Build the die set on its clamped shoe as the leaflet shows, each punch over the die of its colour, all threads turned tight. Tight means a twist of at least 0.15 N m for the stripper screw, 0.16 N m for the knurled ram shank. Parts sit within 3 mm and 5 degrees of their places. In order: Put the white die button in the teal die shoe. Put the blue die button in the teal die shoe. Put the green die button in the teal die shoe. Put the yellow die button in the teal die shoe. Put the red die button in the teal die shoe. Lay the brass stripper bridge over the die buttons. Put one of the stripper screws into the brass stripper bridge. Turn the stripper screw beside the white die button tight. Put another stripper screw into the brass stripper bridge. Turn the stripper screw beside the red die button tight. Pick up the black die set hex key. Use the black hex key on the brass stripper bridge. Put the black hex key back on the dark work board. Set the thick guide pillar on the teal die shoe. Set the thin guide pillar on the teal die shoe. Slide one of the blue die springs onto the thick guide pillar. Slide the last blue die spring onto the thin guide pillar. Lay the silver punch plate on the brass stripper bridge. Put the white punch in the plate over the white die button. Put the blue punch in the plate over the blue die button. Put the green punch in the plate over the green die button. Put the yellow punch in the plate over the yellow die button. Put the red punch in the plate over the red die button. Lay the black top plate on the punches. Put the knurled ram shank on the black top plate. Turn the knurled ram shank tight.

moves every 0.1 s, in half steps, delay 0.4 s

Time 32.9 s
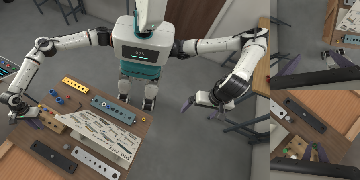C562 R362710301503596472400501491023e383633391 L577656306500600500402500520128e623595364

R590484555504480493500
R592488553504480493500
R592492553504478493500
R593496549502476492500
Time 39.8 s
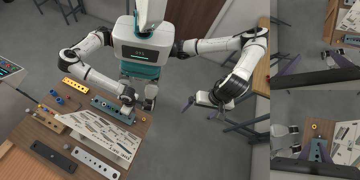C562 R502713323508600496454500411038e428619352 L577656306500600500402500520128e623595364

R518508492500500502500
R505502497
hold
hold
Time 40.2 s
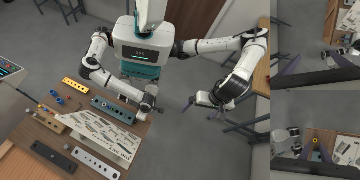C562 R518715318501600500454500411038e450623347 L577656306500600500402500520128e623595364

R500516500
R500532500
R500536500
R500530500
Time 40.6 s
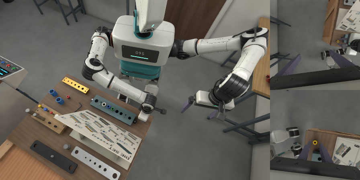C562 R519716318500600500454500411038e454624346 L577656306500600500402500520128e623595364

R500516500
hold
hold
R500500500500500500461
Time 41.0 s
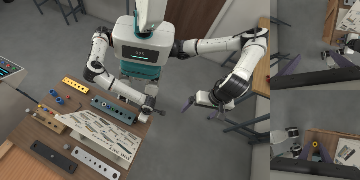C562 R519722318500600500454500411038e454627345 L577656306500600500402500520128e623595364

hold
hold
hold
hold
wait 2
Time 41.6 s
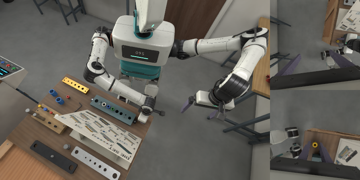C562 R519723318500600500454500411028e455628345 L577656306500600500402500520128e623595364

hold
R493480502
R485458504498500501500
R458450512493500504500
R429452522490500506500
R411462526488500507500
R405476528485500509500e432444533
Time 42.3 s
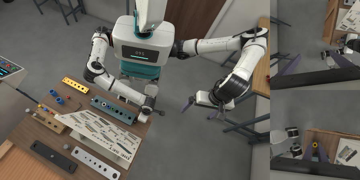C562 R519722318500600500454500411021e454627345 L577656306500600500402500520128e623595364

R403486528485500509500e436450536
R403492528485500509500
R405502528487500509500
R411512528487500509500
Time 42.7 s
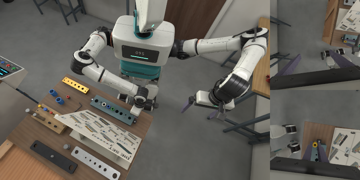C562 R505712322497600492454491412021e441616350 L577656306500600500402500520128e623595364

R436520519490500506500
R462524511495502505500
R483518504
hold
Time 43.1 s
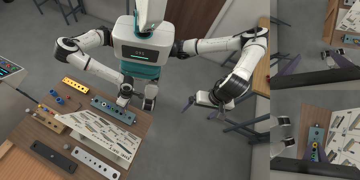C562 R484710328491598480455478413021e427607358 L577656306500600500402500520128e624595364

R500500500
hold
hold
R500506500
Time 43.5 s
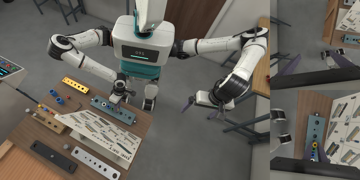C562 R474714331487596476456472415021e422607360 L577656306500600500402500520128e624595364

R500512500
R502512500
R502508500
R501504502
R501504504
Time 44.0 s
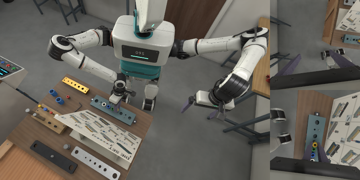C562 R474715331487596476456473415021e422608360 L577656306500600500402500520128e624595364

hold
R501502502502500499500
R500502500514500493500e484504506
R499502498526500486500
